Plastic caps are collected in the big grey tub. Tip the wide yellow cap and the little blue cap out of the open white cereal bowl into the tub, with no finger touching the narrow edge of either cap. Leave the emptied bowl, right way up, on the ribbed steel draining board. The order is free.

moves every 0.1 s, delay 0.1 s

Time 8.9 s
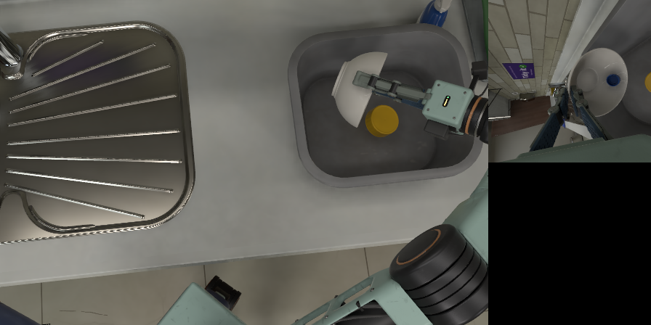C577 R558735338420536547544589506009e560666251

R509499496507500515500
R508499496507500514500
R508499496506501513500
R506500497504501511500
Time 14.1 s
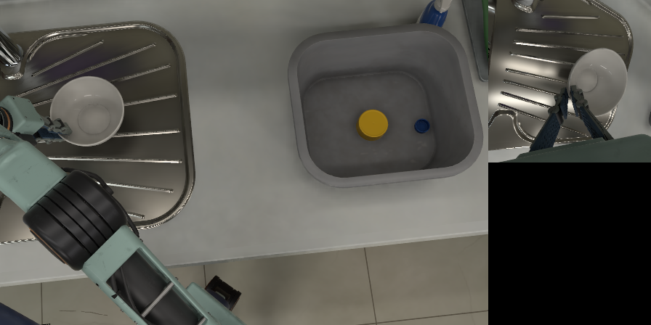C577 R407777328526594521577466554009e452669268

R497515499
R498511499
R500506499
R501501500
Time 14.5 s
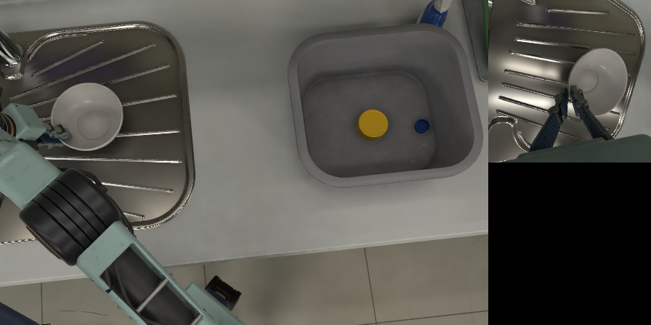C577 R406785328525594522577467555009e449673269

hold
hold
R501501500499500500524
hold
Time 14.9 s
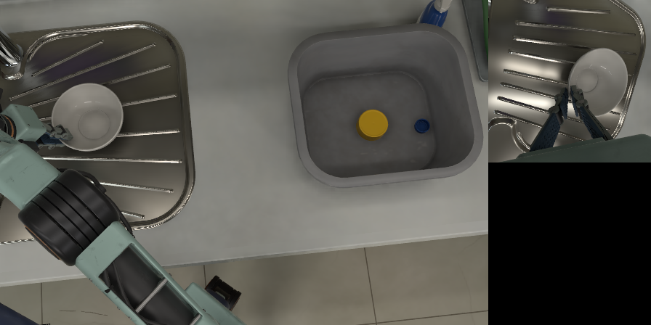C577 R406785328526594522577466555010e449673269

hold
hold
hold
hold
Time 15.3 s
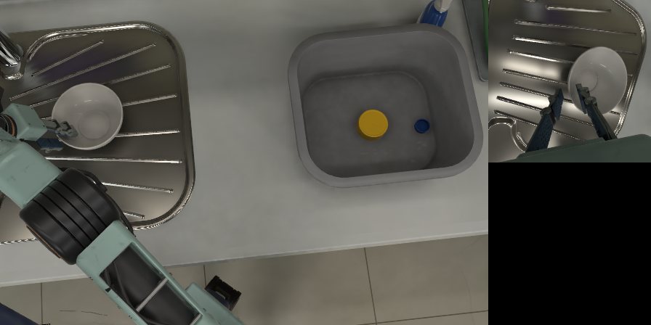C577 R406785328526594521577466555033e449673269

R499496499
R497489498
R495482496
R495475494
R495470492500500500540
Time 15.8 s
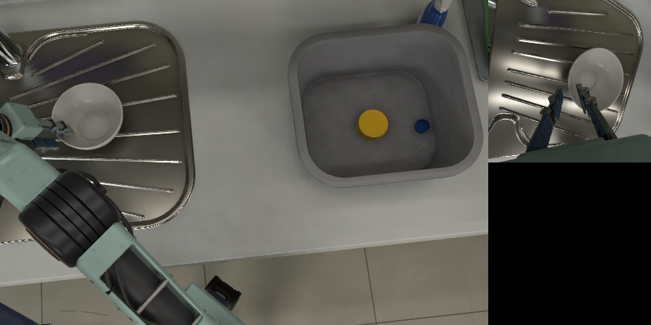C577 R405781327526594521577466555033e449672268

R495465492500500500540
R497464491500500499540
R498466491500500499540
R499470492500500500540
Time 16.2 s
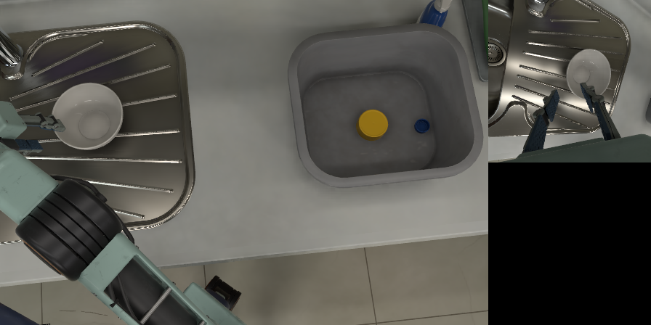C577 R403767324526594522576466555060e452665264

R500474494500500500540
R501482496500500500540
R500493498500500499535
R500499500
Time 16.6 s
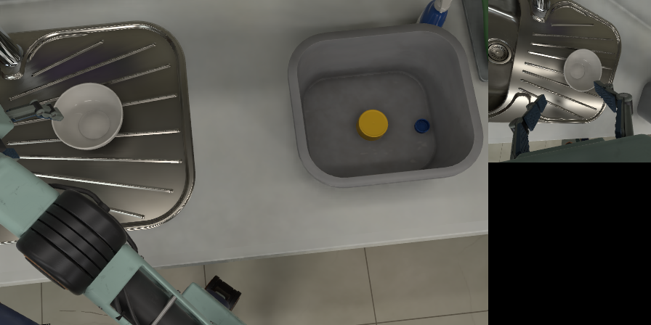C577 R403755321525594522576466555117e454660260

hold
hold
hold
hold
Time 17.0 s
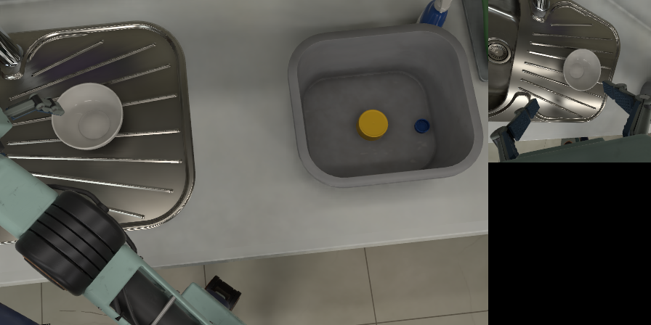C577 R403755321526594522576466555138e454660260

hold
hold
hold
hold
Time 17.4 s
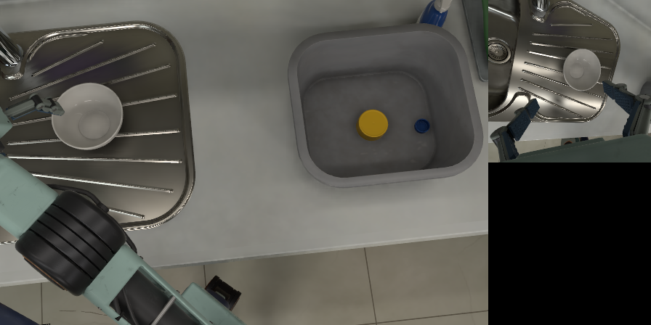C577 R403755321526594522576466555138e454660260

hold
hold
hold
hold
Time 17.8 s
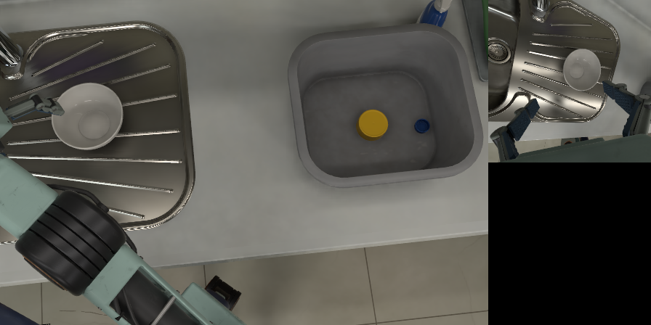C577 R403755321526594522576466555138e454660260

done
